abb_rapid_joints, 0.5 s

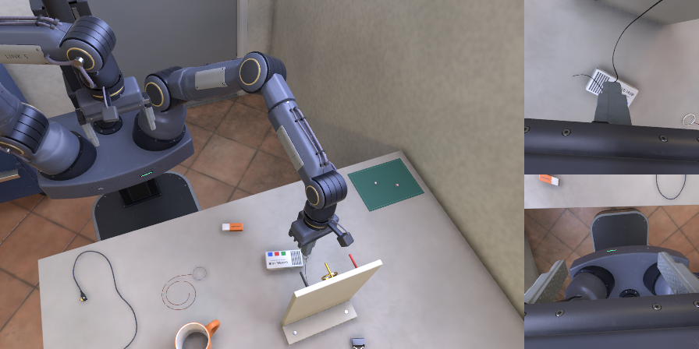R joints -52 22 6 78 -13 97 58, 305 50 394, 0 0 -100, 0 -100 0, 110. L joints 26 47 23 57 -28 68 2, 627 369 139, 17 -14 -98, 11 -98 16, 0. Torso joints 498. Base. Camera 886 72 1026, -48 27 -83, 42 91 6
T_ROB_R: MoveAbsJ [-52.0,22.2,5.9,77.6,-12.9,97.4,58.0], vmax, fine, tool0;
T_ROB_R: g_MoveTo 110.0;
T_ROB_L: MoveAbsJ [26.4,47.2,23.0,56.7,-28.4,67.7,1.5], vmax, fine, tool0;
T_ROB_L: g_MoveTo 0.0;
Set_torso [498.2];
Set_base [0.0,0.0,0.0];

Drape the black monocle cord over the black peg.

T_ROB_L: MoveAbsJ [22.5,37.9,20.4,63.8,-23.5,63.3,25.1], vmax, fine, tool0;
